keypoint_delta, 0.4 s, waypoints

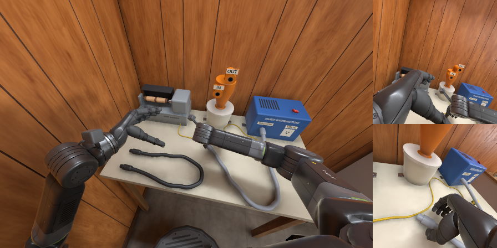R 125 595 433, -9 99 13, 84 1 54, 45, tips 15 16 124, 21 76 126, 4 75 125, -12 76 121, -27 80 109. L -83 320 300, 82 48 30, 18 28 -94, 96, tips 15 12 123, 21 -106 124, 4 -106 125, -13 -107 122, -28 -104 102. Base. Head -9 46. Camera 1463, 0 72 69, 100 0 0

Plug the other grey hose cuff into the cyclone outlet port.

R499528501517500509486499489t501519497i499488498m500494499r500498500l500497500 L500500500500500500500500500 B500500500
